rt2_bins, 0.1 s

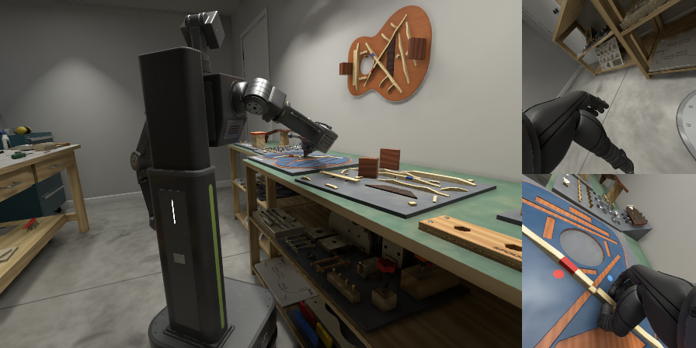R 617 -227 803, 0 -1 -100, 99 10 0, 8, tips 15 25 90, 15 54 91, 6 37 62, -9 34 55, -18 33 49. L 128 289 436, 6 5 -100, -98 -21 -7, 81, tips 13 10 103, 18 -89 104, 3 -90 105, -11 -90 102, -24 -88 86. Base. Camera -769 -599 1035, 88 41 -22, 41 -91 -5

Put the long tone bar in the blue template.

0 127 127 135 127 128 127 228 128 128 128 128 128 128 128 128 128 128 128 128 128 128 128 128 128 128 128 128 128 0 128 128 128 128 128 128 128 128 128 128 128 128 128 128 128 128 128 128
